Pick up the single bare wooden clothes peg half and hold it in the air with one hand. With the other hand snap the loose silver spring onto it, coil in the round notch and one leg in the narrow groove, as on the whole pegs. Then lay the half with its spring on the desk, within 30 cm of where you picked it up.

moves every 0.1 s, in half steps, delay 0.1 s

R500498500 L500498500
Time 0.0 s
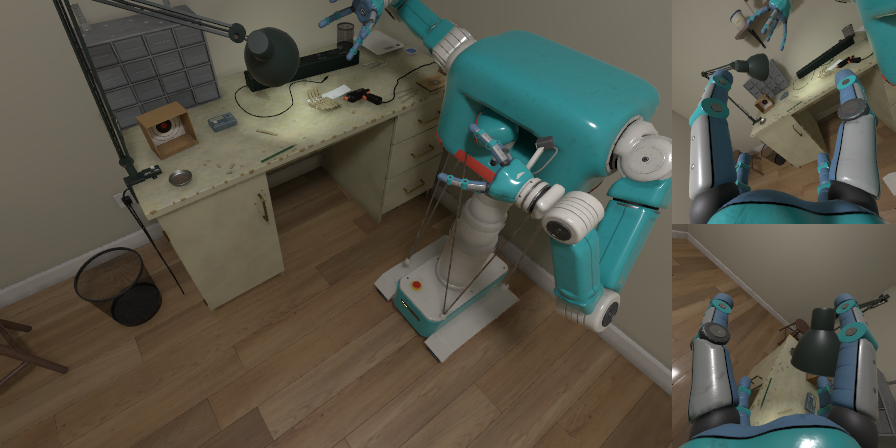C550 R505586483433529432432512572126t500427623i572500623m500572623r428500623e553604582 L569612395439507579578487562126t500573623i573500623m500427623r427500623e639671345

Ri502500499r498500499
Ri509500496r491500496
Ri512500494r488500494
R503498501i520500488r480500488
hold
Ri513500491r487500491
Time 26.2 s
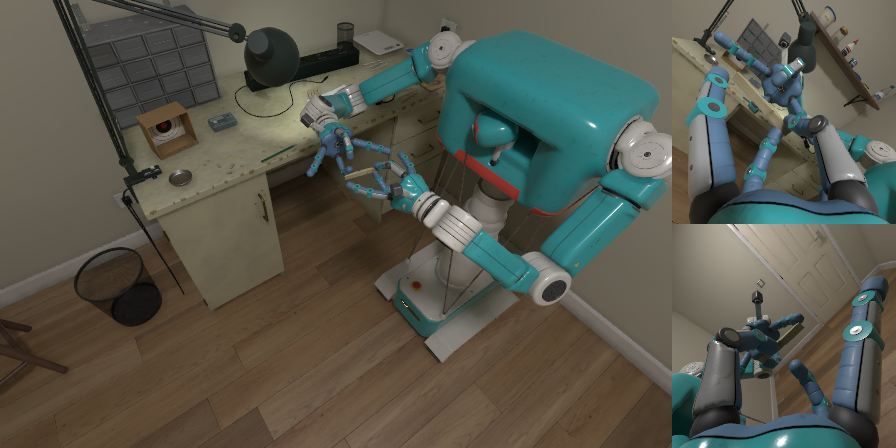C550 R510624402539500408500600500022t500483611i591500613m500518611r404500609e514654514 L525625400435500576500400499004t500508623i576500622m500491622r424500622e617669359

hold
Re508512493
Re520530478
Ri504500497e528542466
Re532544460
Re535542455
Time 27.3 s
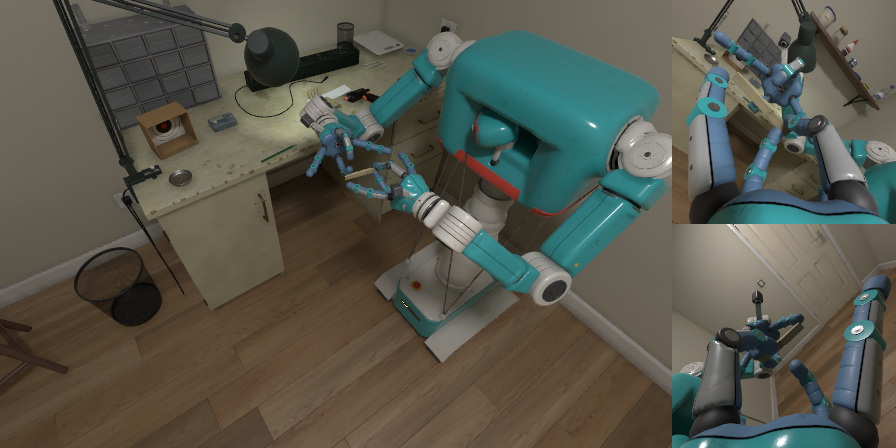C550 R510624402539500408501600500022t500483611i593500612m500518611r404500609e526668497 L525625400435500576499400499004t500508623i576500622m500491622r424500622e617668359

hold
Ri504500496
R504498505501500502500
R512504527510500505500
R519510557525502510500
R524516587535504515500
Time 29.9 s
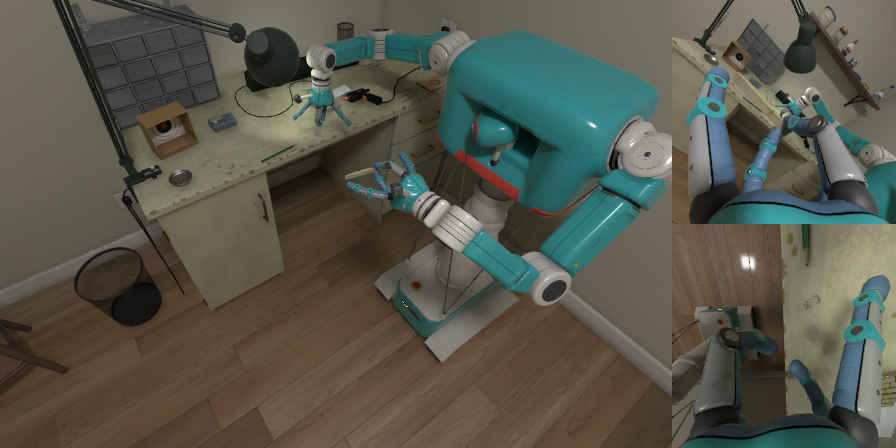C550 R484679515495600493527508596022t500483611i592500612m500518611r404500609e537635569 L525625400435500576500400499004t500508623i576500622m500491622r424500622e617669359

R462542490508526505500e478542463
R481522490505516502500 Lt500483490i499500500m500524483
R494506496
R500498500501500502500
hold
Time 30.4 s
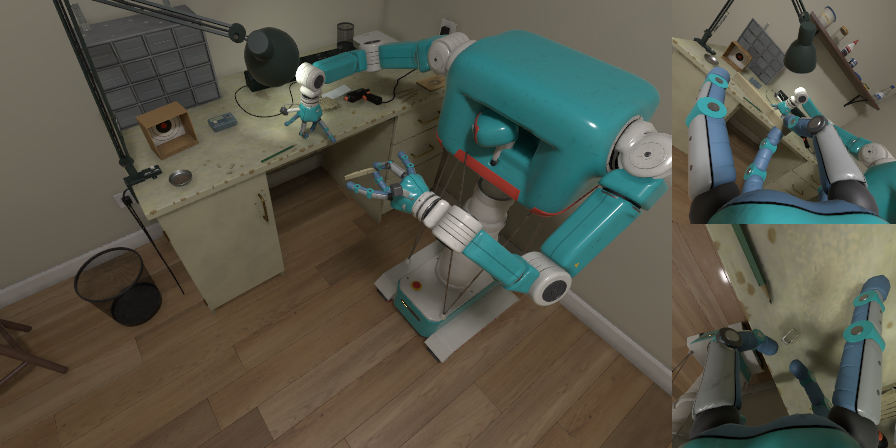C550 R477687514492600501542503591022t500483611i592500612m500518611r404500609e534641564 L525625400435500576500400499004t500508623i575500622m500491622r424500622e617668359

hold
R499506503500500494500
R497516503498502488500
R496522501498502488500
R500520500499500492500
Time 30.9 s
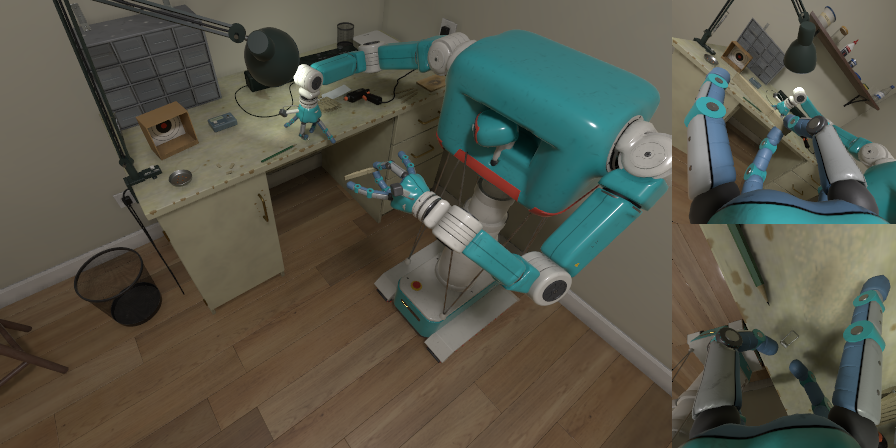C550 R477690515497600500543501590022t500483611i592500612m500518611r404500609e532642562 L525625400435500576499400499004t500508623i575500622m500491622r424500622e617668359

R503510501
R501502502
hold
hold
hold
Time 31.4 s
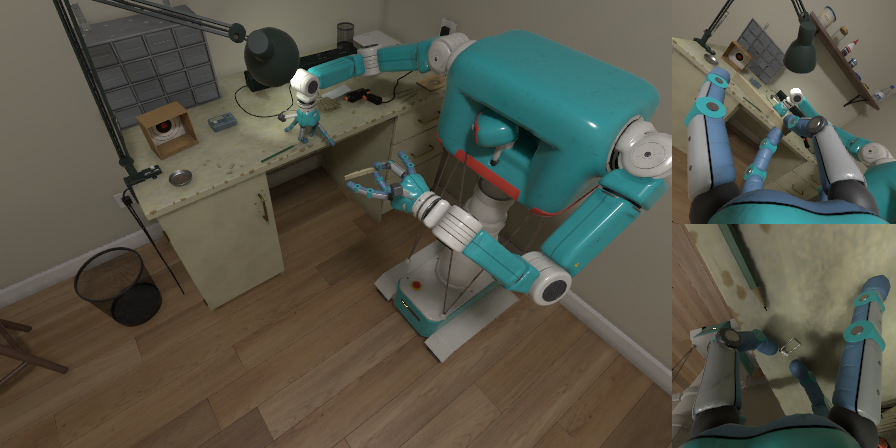C550 R477693515500600500543500590022t500483611i592500612m500518611r404500609e532643562 L525625400435500576500400499004t500508623i575500622m500491622r424500622e617668359

R500498500500502500500
R500500500
R501502502500502500500
R501504502500502500500
R500504500
R502504499
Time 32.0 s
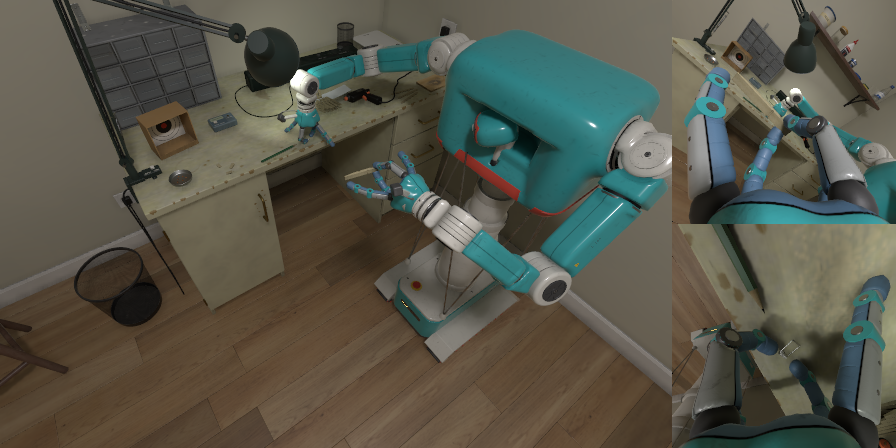C550 R476694515500600500544500590022t500483611i592500612m500518611r404500609e532644562 L525625400435500576500400499004t500508623i575500622m500491622r424500622e617668359

R502506499i504500496
R500498500t500499501i505500496
Ri505500495
R501498502i503500497
R503498501i503500497
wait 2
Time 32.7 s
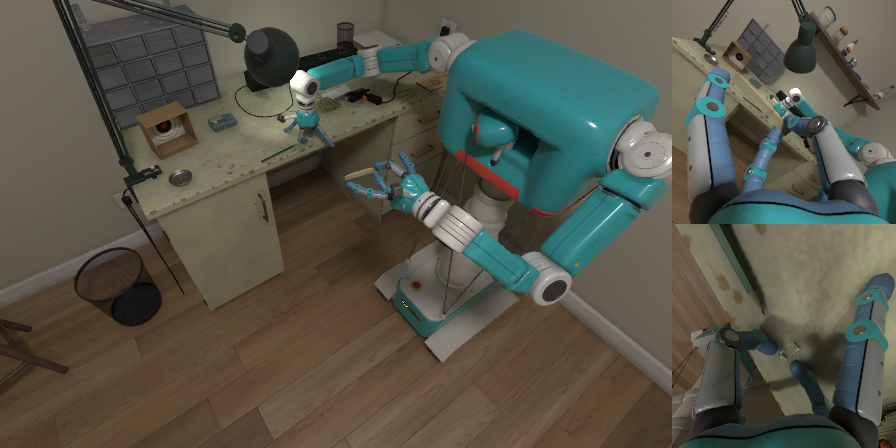C550 R476694515500600500544500590022t500482611i594500610m500518611r404500609e532644561 L525625400435500576500400499004t500508623i575500622m500491622r424500622e617668359

Rt500503501i502500498m500497500
Rt500504500m500495500
R503500501t500505500
R503502501t500504500m500495500
Rt500504500m500495500
Rt500504501
Rt500504501m500496501
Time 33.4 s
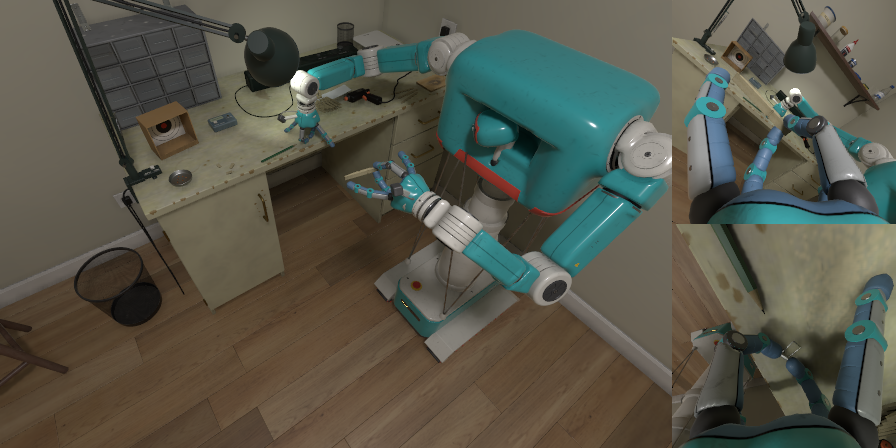C550 R477694515500600500544500590009t500489610i593500611m500511611r404500609e532644562 L525625400435500576500400499004t500508623i575500622m500491622r424500622e617668359

R500502500t500499500m500499499
Rt500501498i501500499m500495496r502500502
Ri498500502r505500504
Rt500503498i496500503m500494497r506500505
Ri495500504m500495498r506500504
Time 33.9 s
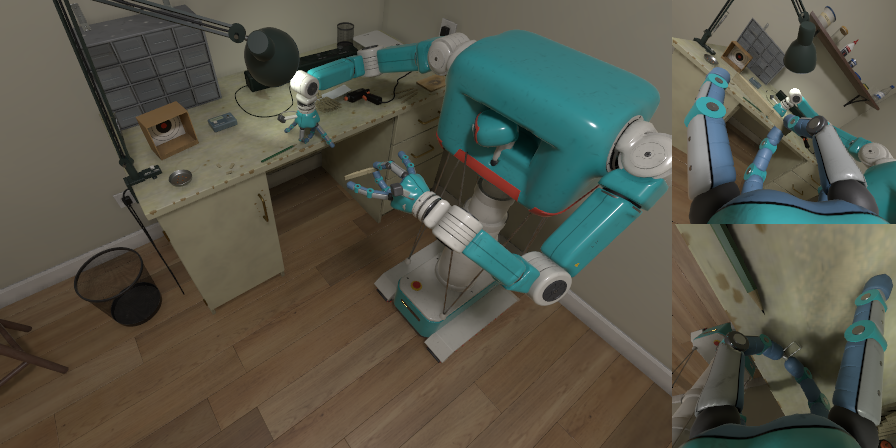C550 R476694515500600500544500590008t500490610i593500612m500511610r405500610e532644561 L525625400435500576500400499004t500508623i575500622m500491622r424500622e617669359

Rr505500504
Ri495500504r505500504
Rm500495497r506500504
Rt500502499r504500502
Rr501500501
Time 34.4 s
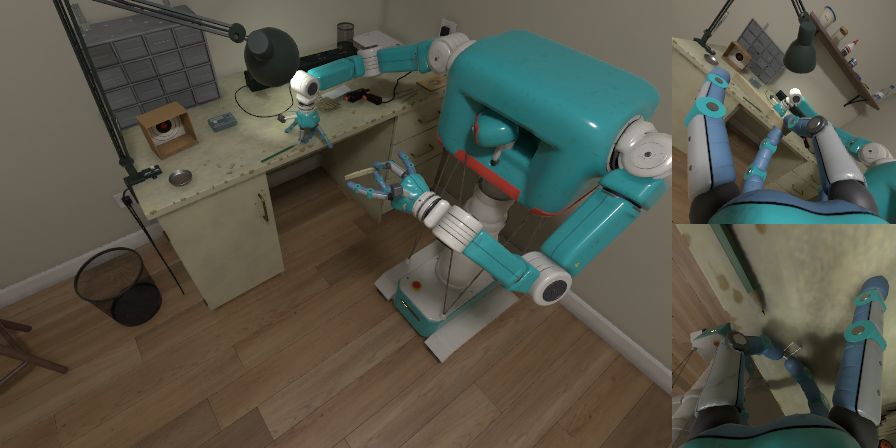C550 R476694515499600500545500590007t500490610i591500613m500510611r415500617e532644562 L525625400435500576500400499004t500508623i575500622m500491622r424500622e617668359

Rr502500501
Rr503500502
Rr499500500
hold
hold
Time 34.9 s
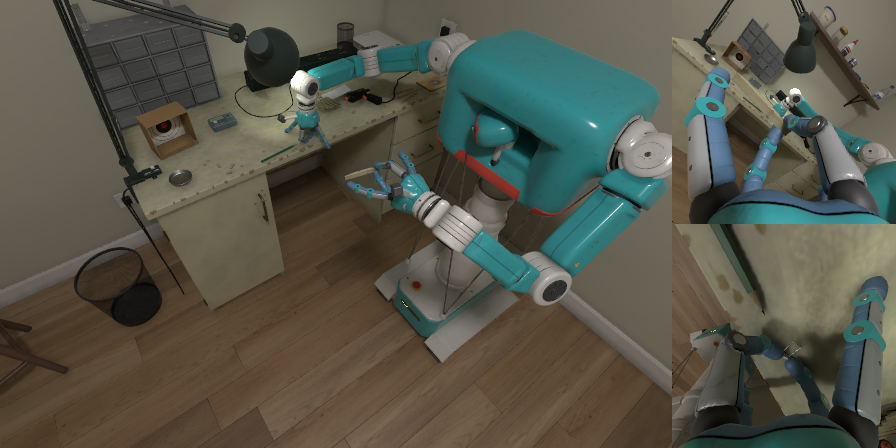C550 R476694515499600500545500590007t500490610i591500613m500510610r419500620e532644562 L525625400435500576500400499004t500508623i575500622m500491622r424500622e617668359

R501492502t500503498m500493496
R503486501t500506496m500489492
R502482499t500508495i496500503m500488491
R500480500t500509494i497500502m500487491r499500499
R500482500
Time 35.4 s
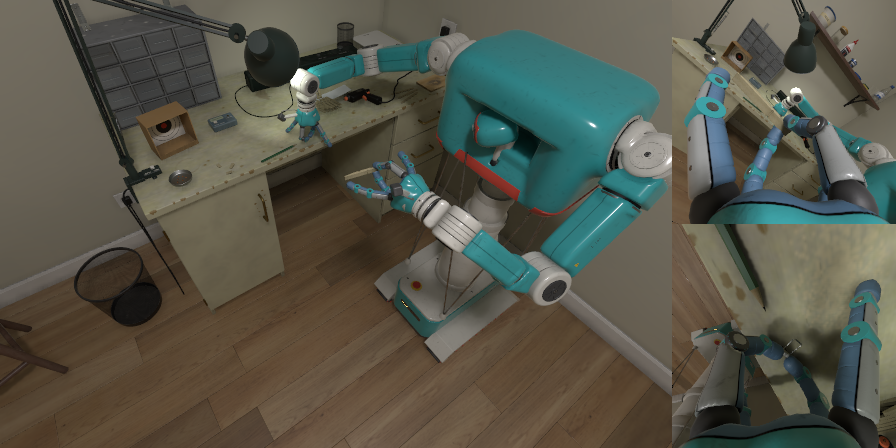C550 R477692515500600500544500590006t500490610i588500616m500509610r415500618e532643562 L525625400435500576500400499004t500508623i575500622m500491622r424500622e617669359

R501486502i498500501m500487490
Rt500509493i498500501r499500499 Lt500482488m500523484
Ri497500502
Ri496500502
hold
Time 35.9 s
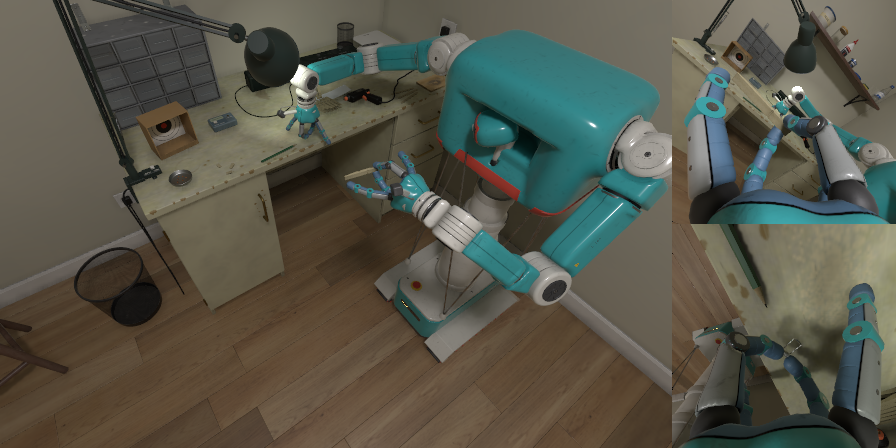C550 R476689515500600500544500590006t500490611i582500619m500509611r420500620e532642562 L525625400435500576500400499004t500508623i575500622m500490622r424500622e617668359

hold
Ri497500501
R504496499497498499500
R518484496493488494500i496500502 L499498498500504500500
R533470492487476488500 L497498497498508501500
R546456487481464484500 L496498495499512503500
R556450484476454481500e509464524 L496498495499516503500
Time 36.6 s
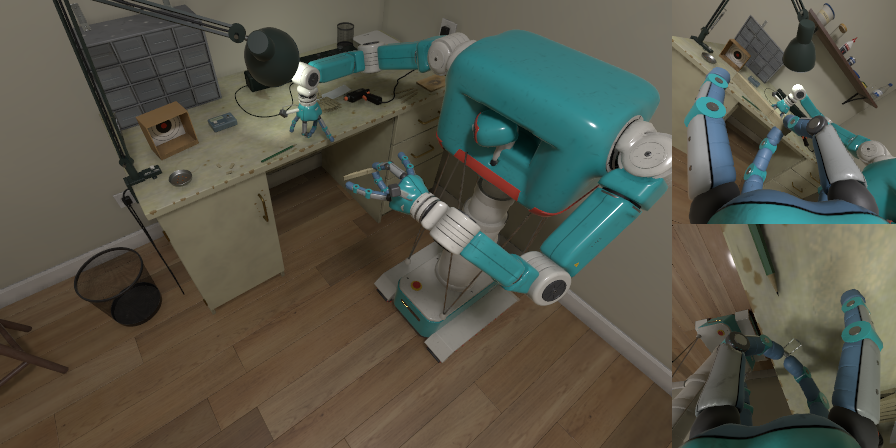C550 R480686514505600495536503593006t500490611i577500621m500509611r420500620e533641563 L524625399438500578500400500004t500508623i575500622m500490622r424500622e616667359

R558450479472452481500e506460523 L496498495499516503500
R557454475470452481500e504464518 L495498493499516503500
R553458470467454485500e503482509 L493498494498516501500
R550460467465456485500e502490506 L493498494498516501500
R548464463462456489500e501496502 L495498493499516503500
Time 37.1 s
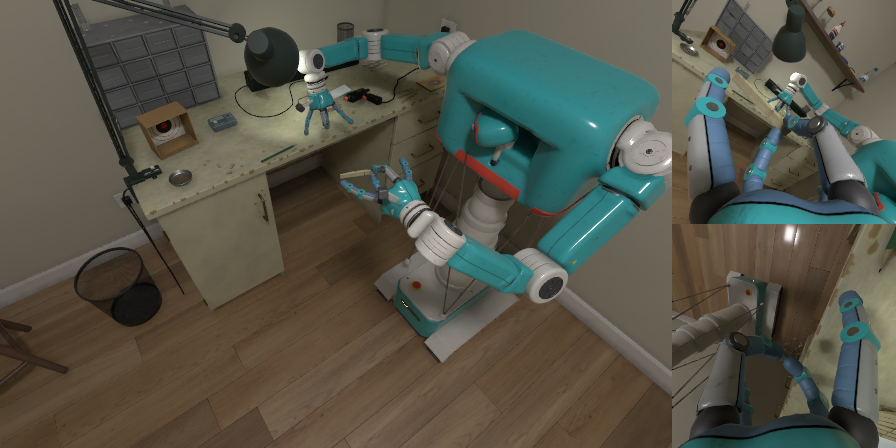C550 R496674506526593476495527596006t500490611i576500622m500509611r420500620e535633568 L523625398450500587501400501004t500508623i575500622m500490622r424500622e611662357

R544468458460456491500e500512496 L495498493499516503500
R541472455459458494500 L494498496498514501500
R540476451457460494500 L494498496500514500500
R536478446456462495500 L496498495501514502500
R532480443454464498500 L496498495499514503500
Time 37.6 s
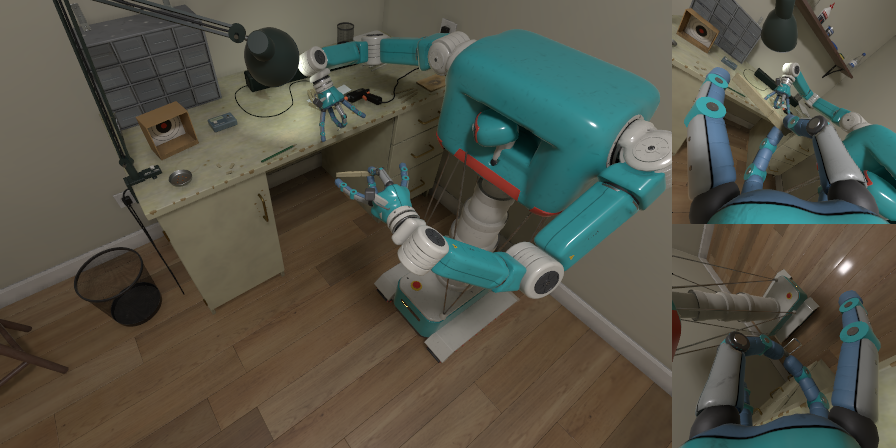C550 R508666494546578458462561570006t500490611i576500622m500509611r420500620e534638566 L521625396463500593502400501004t500508623i575500622m500490622r424500622e606656357

R528484438453466500500 L497498497499512503500
R525486435452468503500 L499496498498508501500
R521488430450470503500
R519490425449472506500 L500498500500500500500
R515492418447476507500e495564427
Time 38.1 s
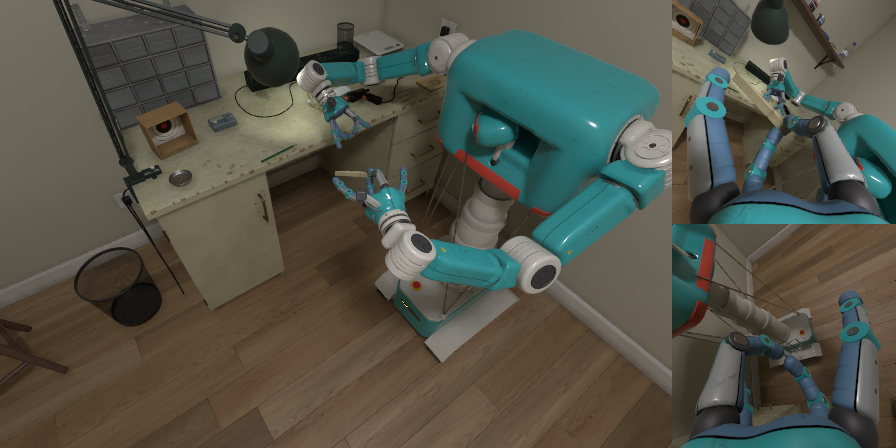C550 R516661474563554444444581516006t500490611i576500622m500509611r420500620e531655551 L520625395472501596504400502004t500508623i575500622m500490622r424500622e602651357

R509494416445478507500
R505494411446480509500
R501492406445482512500 L503496501
R493490400445484514500
R487488396446486516500
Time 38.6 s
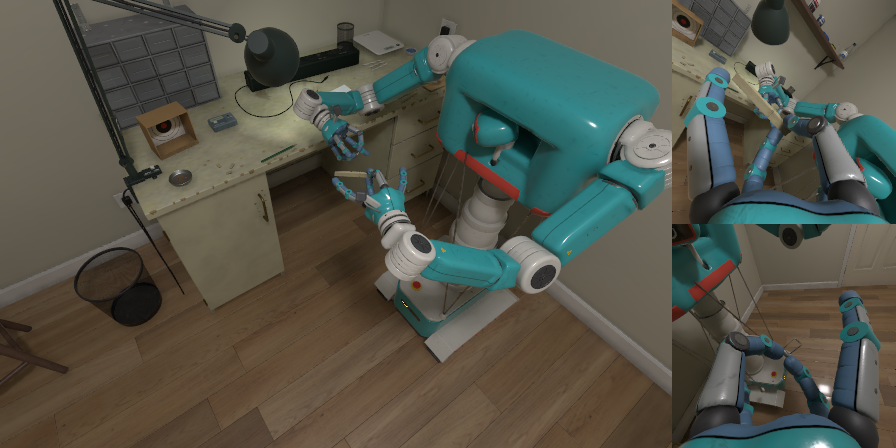C550 R517659451570531436439572468006t500490611i576500622m500509611r420500620e529667533 L520625395471501596504400502004t500508623i575500622m500490622r424500622e602651357

R481482392444490516500
R476476387445492518500
R470464390447494519500
R463454394452496520500t500510492i499500500m500487491
R458442403458500520500
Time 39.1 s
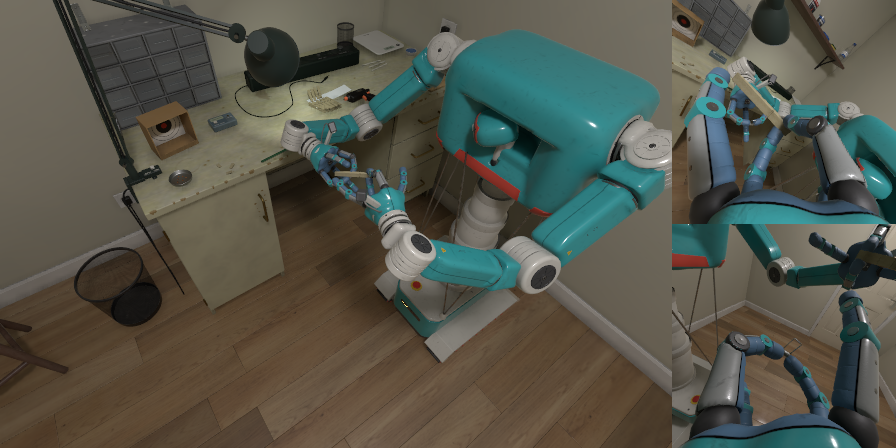C550 R510652418574508433435531431006t500490611i576500622m500509611r420500620e523665497 L520626395471501596504400502004t500508623i575500622m500490622r424500622e602651357

R457430411462500518500
R459426428470500517500
R462426444478502515500
R471436462485502512500t500508493m500486489
R482448475490502508500
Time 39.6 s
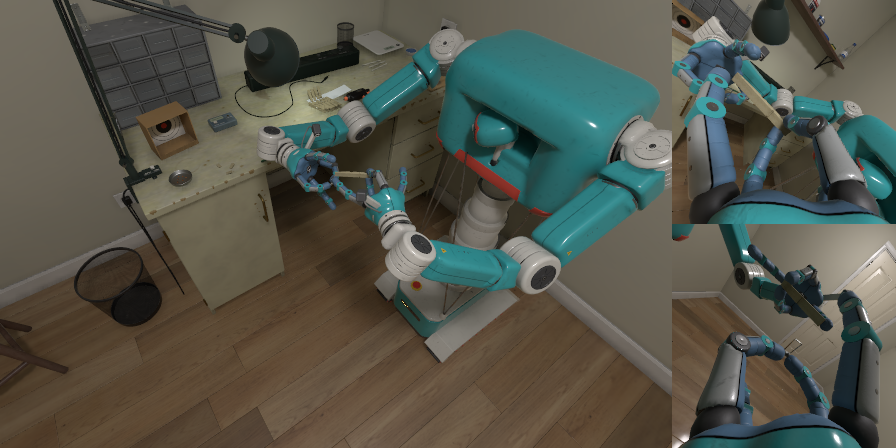C550 R499635398574500433433501426005t500491610i575500622m500510612r420500620e516648479 L520626395471501596504400502004t500508623i575500622m500490622r424500622e602651357

R498470488495502504500
R514490497
R513498501m500485488
R507498502
hold
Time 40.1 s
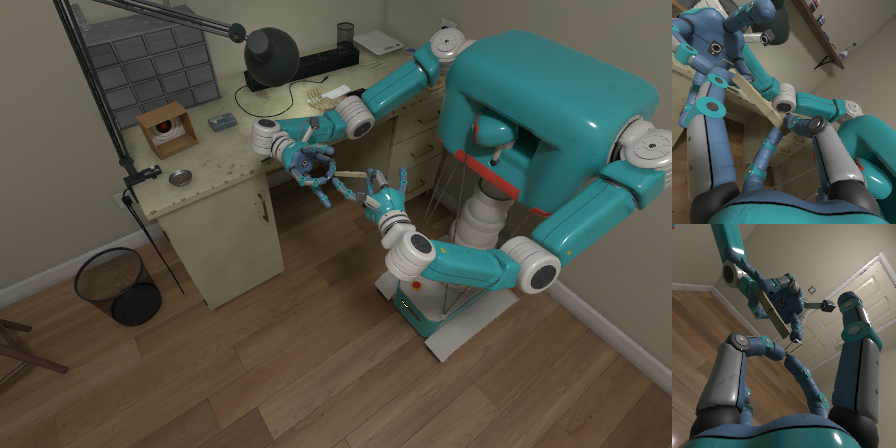C550 R499628395574500432432495427005t500491610i575500622m500510612r420500620e515644476 L520626395471501596504400502004t500508623i575500622m500490622r424500622e602651357

hold
hold
hold
R506496504
R508494505499500498500t500507494m500485487
R510496505 L501498502498498501500
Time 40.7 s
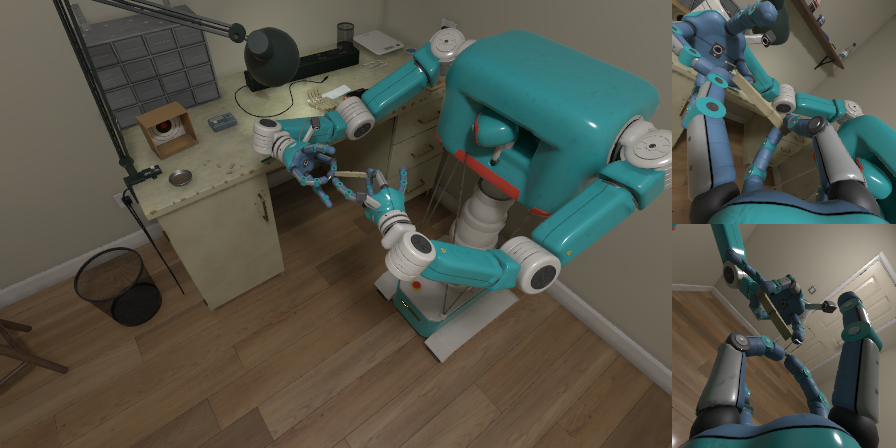C550 R500628395574499432432496427005t500491610i575500622m500510612r420500620e515645477 L520626395471501596504400502004t500508623i575500622m500490622r424500622e602651357

R513496501498502501500
R513498500 L503498503500498500500
R511498502500502500500
R511498502500502500500 L501496504501498502500
R511498502500502500500
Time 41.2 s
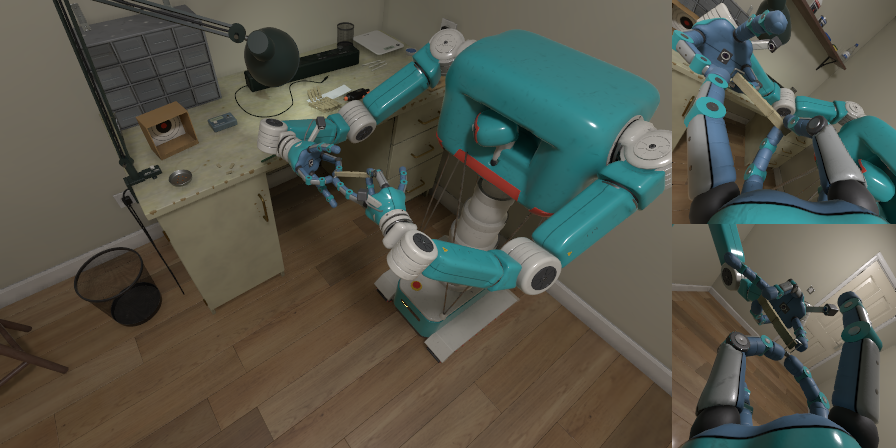C550 R502628395572499431431495428006t500491610i575500622m500510612r420500620e516648478 L520626395470501595504400502004t500508623i575500622m500490622r424500622e603652357

R513498501 L503498501500498500500
R513498501
hold
hold
hold
R504498500497508497500 L502498506500492500500
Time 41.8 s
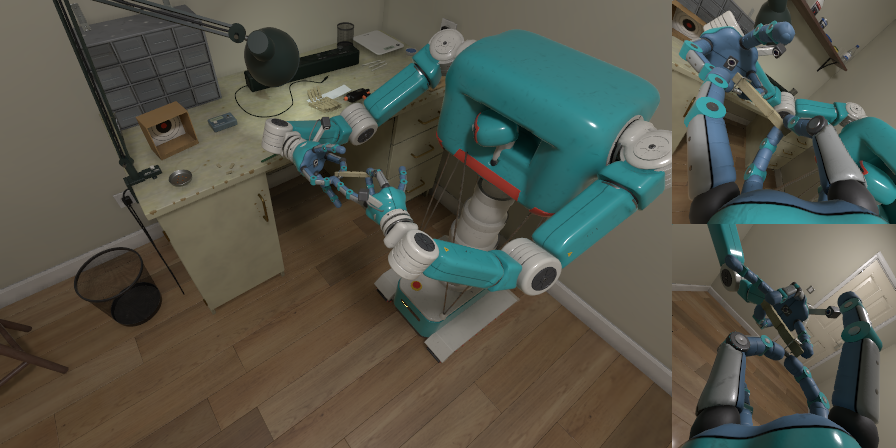C550 R504628395572499431431495428006t500491610i575500622m500510611r419500620e518651479 L520626395469501595504400502004t500508623i575500622m500490622r424500622e603653357

R509500501496514495500 L502498510500486500500
R510500503496516495500 L502498512500484500500
R505498502494514496500 L502496510501486502500
R501498502497508497500 L502496506501490502500
hold
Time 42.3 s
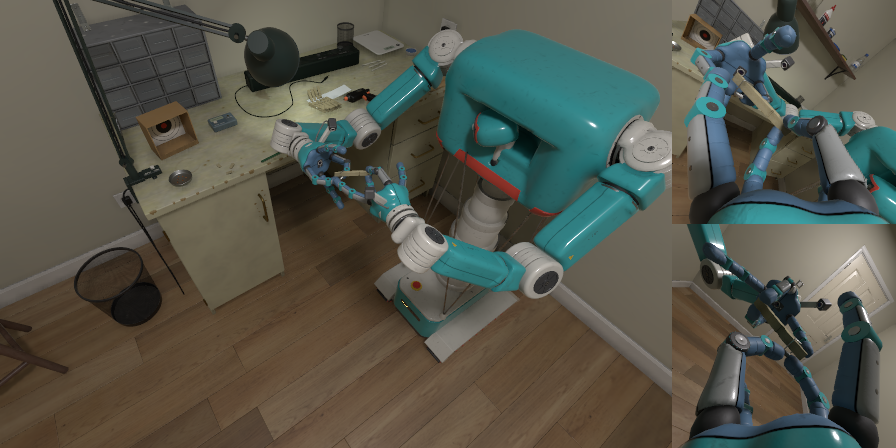C550 R505629395563493423423496437006t500491610i575500622m500510611r419500620e522659482 L520626397458500591505400502004t500508623i575500622m500490622r424500622e607658357

hold
Rt500507495m500485487
hold
R503496501
Rt500506496m500488491r497500498
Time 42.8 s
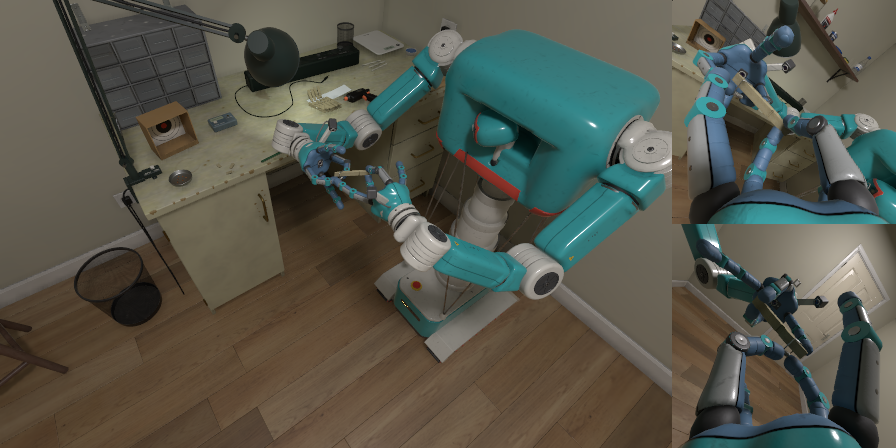C550 R505629395563493423422496437006t500490611i575500622m500509611r419500620e522659482 L520626398457500590505400502004t500508623i575500622m500490622r424500622e608658357

Rt500502498m500496497r499500499
Rt500500499m500501500r499500500
Rt500498499m500503500
Rt500496500m500504501
Rt500493500i505500498m500508500r496500497
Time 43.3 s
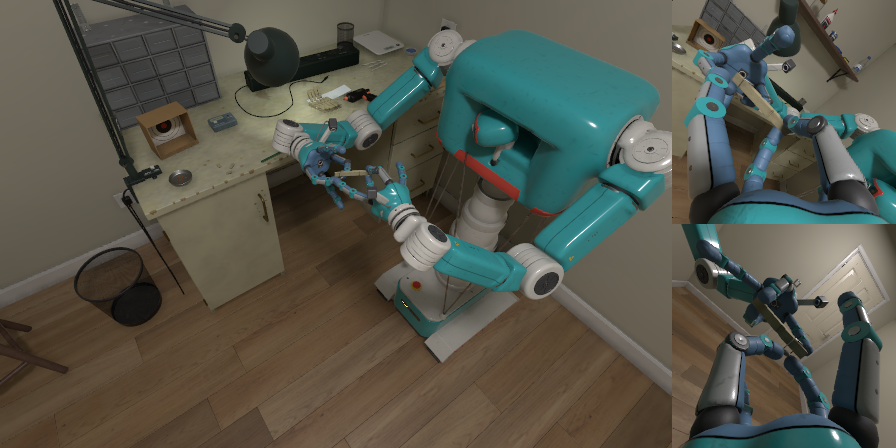C550 R505629395563493423423496437008t500489610i575500622m500510611r420500620e522659482 L520626398457500590505400502004t500508623i575500622m500490622r424500622e608658357

Ri511500494r491500494
Rt500496500i512500494m500505500r489500492
Ri511500493r489500492
Ri511500492r492500494
Ri509500493r494500495
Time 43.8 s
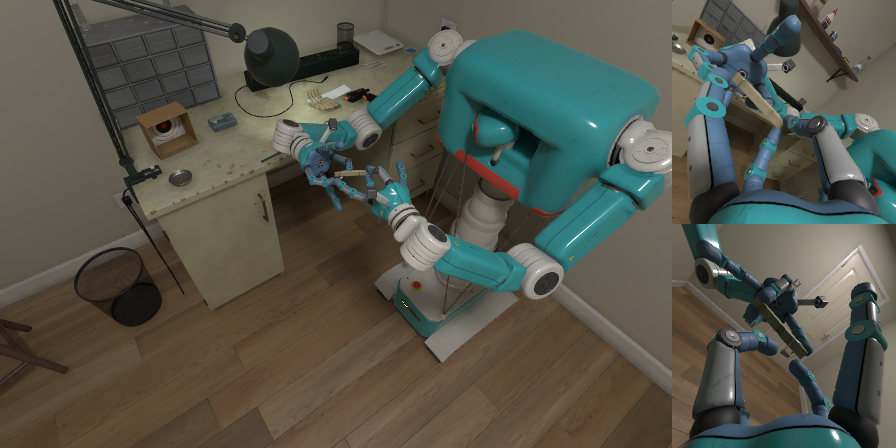C550 R505629395563493423423496437021t500483611i587500616m500517611r410500614e522659482 L520626398457500590505400502004t500508623i575500622m500490622r424500622e608658357

Rr497500497
R501498502497500499500i504500497r497500497
R501498502494500496500
R501500502488498492500
R501500502484494485500
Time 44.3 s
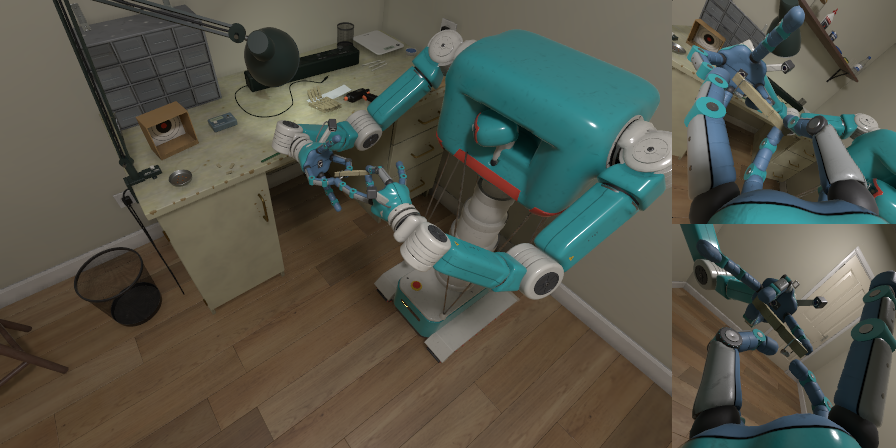C550 R505629396563490423423496437022t500482611i596500609m500518611r405500609e523660482 L520626398457500590505400502004t500508623i575500622m500490622r424500622e608658357

R498502501480492482500
R498502501478492480500
R499502503478492480500
R499502503478492480500
R498500501478494480500
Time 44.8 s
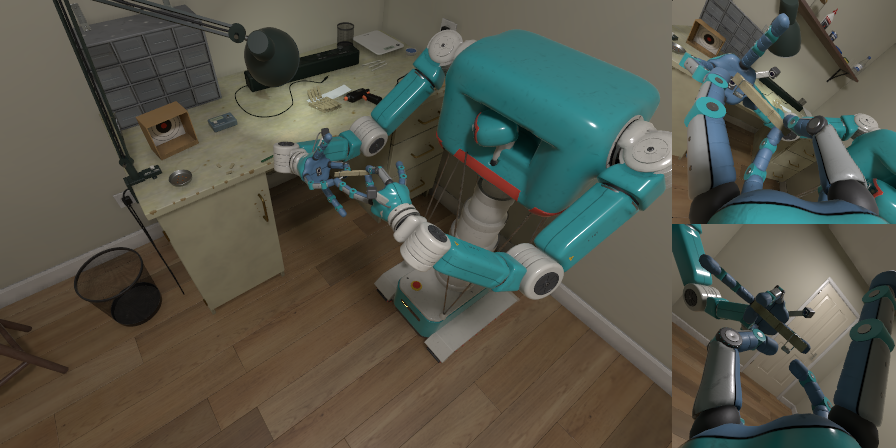C550 R504629396565467431426496432022t500482611i596500609m500518611r404500608e526661477 L520626398457500590505400502004t500508623i575500622m500490622r424500622e608658357

R500502500478494480500
R499502503479492482500
R499500503481492484500
R500500500482494485500
R500500500485494488500
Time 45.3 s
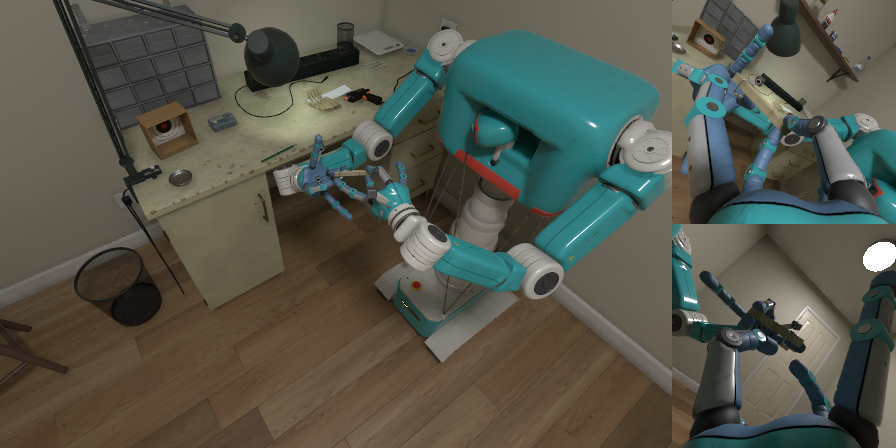C550 R503630396560441446431495428022t500482611i596500609m500518611r404500608e529658469 L520626398457500590505400502004t500508623i575500622m500490622r424500622e608658357

R501498502490496491500
hold
R501498502497500499500
hold
hold
